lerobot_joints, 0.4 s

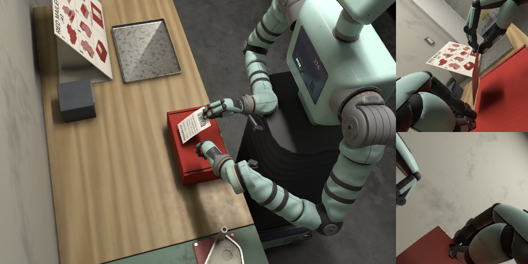R joints 13 19 -71 121 -54 -91 104, 353 -18 166, 89 1 -46, 46 1 89, 0, tips 13 37 104, 18 45 105, 4 45 105. L joints 11 26 -14 121 86 -77 -10, 391 90 134, 18 -38 -91, -38 82 -42, 0, tips 12 -33 103, 18 -40 105, 3 -40 105. Torso joints 324. Base. Camera 612 659 1216, -18 -50 -85, -97 24 6
{"right_j1.pos": 12.7, "right_j2.pos": 19.1, "right_j3.pos": -70.9, "right_j4.pos": 120.8, "right_j5.pos": -54.3, "right_j6.pos": -91.0, "right_j7.pos": 103.7, "right_grip.pos": 0, "right_thumb_x.pos": 12.9, "right_thumb_y.pos": 37.0, "right_thumb_z.pos": 103.8, "right_index_x.pos": 18.2, "right_index_y.pos": 44.7, "right_index_z.pos": 104.8, "right_middle_x.pos": 3.7, "right_middle_y.pos": 44.8, "right_middle_z.pos": 104.9, "left_j1.pos": 11.3, "left_j2.pos": 26.5, "left_j3.pos": -13.6, "left_j4.pos": 121.2, "left_j5.pos": 86.2, "left_j6.pos": -77.3, "left_j7.pos": -10.3, "left_grip.pos": 0, "left_thumb_x.pos": 11.6, "left_thumb_y.pos": -33.1, "left_thumb_z.pos": 103.3, "left_index_x.pos": 18.4, "left_index_y.pos": -39.8, "left_index_z.pos": 104.7, "left_middle_x.pos": 3.2, "left_middle_y.pos": -40.0, "left_middle_z.pos": 104.5, "t1.pos": 323.9, "forward.pos": 0.0, "left.pos": 0.0, "turn_left.pos": 0.0}

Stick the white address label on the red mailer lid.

{"right_j1.pos": 9.7, "right_j2.pos": 19.3, "right_j3.pos": -70.9, "right_j4.pos": 118.5, "right_j5.pos": -53.8, "right_j6.pos": -89.9, "right_j7.pos": 105.5, "right_grip.pos": 0, "right_thumb_x.pos": 14.8, "right_thumb_y.pos": 54.1, "right_thumb_z.pos": 95.8, "right_index_x.pos": 16.8, "right_index_y.pos": 33.1, "right_index_z.pos": 99.4, "right_middle_x.pos": 3.6, "right_middle_y.pos": 38.3, "right_middle_z.pos": 102.0, "left_j1.pos": 12.0, "left_j2.pos": 24.5, "left_j3.pos": -15.8, "left_j4.pos": 120.8, "left_j5.pos": 83.0, "left_j6.pos": -76.8, "left_j7.pos": -9.4, "left_grip.pos": 1, "left_thumb_x.pos": 11.7, "left_thumb_y.pos": -36.2, "left_thumb_z.pos": 102.3, "left_index_x.pos": 18.8, "left_index_y.pos": -41.1, "left_index_z.pos": 104.7, "left_middle_x.pos": 3.3, "left_middle_y.pos": -39.6, "left_middle_z.pos": 104.3, "t1.pos": 323.8, "forward.pos": -0.1, "left.pos": 0.0, "turn_left.pos": 0.0}
